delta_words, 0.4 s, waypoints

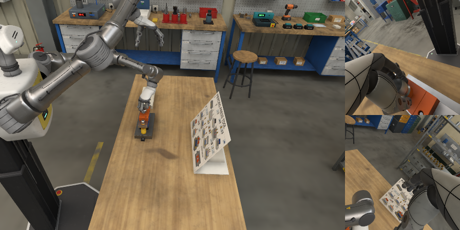R -107 458 1138, 0 100 0, 97 0 24, 104, tips 9 -10 133, 25 112 135, 7 113 135, -11 113 131. L -143 882 1146, 0 100 1, 47 -1 88, 29, tips 15 -29 134, 26 -74 135, 6 -74 136, -12 -47 60. Base. Camera 1031, 2 63 78, 100 -3 0

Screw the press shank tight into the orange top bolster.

R right 0 tipaway 0t500500500 L left 2 away 1 ccw 49 tipright 1 open 9t499505500i499496500m501496500r501503509 B500500500
